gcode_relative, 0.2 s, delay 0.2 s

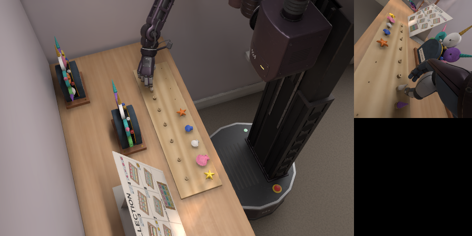R 435 -242 81, 1 1 -100, 50 87 1, 22, tips 12 22 105, 20 57 105, 6 57 105, -8 34 56, -17 33 50. Base. Camera 641 646 1215, -18 -51 -84, -94 34 0

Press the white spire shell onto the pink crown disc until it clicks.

G91 G1 X0.0 Y0.0 Z0.0 A0.0 B0.0 C0.0 S22.2
